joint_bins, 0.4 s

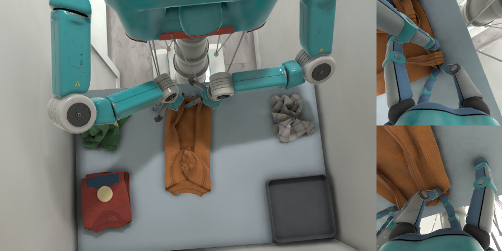R joints 74 27 -114 115 51 -53 -73, 258 -89 819, 1 11 -99, -98 -18 -3, 0, tips 0 -4 123, 81 0 119, 0 9 123, -82 0 119. L joints 38 21 -75 107 42 -86 98, 264 34 819, -1 -12 -99, -98 -18 3, 0, tips 0 7 124, 83 0 118, 0 -6 124, -83 0 118. Torso joints 553. Base. Camera 495 -66 1932, -13 1 -99, 10 99 0

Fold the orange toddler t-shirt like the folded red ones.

146 139 135 142 147 127 122 0 128 128 128 126 128 130 128 128 128 128 128 128 139 128 141 138 142 110 130 0 128 128 128 126 128 129 128 128 128 130 128 129 128 128 128 128
